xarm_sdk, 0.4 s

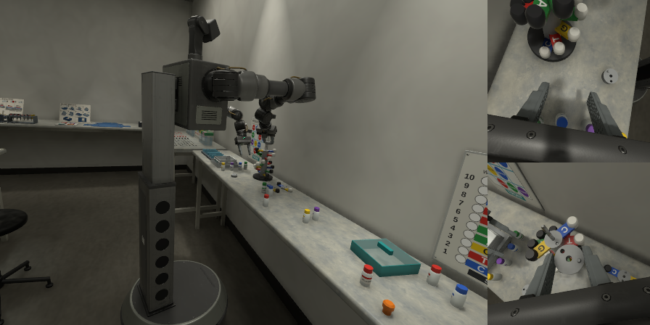R 553 17 259, 58 34 -74, 51 -86 0, 41. L 550 240 135, -6 -54 -84, -99 11 -1, 58. Base. Camera -413 -1086 467, 57 79 -24, 82 -56 9
right.set_servo_cartesian([553.1, 17.1, 259.5, 180.0, -42.1, 30.7])
right.set_gripper_position(314)
left.set_servo_cartesian([550.0, 239.7, 135.3, -179.6, -32.6, -96.6])
left.set_gripper_position(445)
base.move(0.0, 0.0, 0.0)

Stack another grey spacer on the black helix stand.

right.set_servo_cartesian([586.7, 74.9, 276.6, 179.9, -42.1, 30.5])
right.set_gripper_position(269)
left.set_servo_cartesian([550.1, 239.7, 135.3, -179.7, -32.6, -96.6])
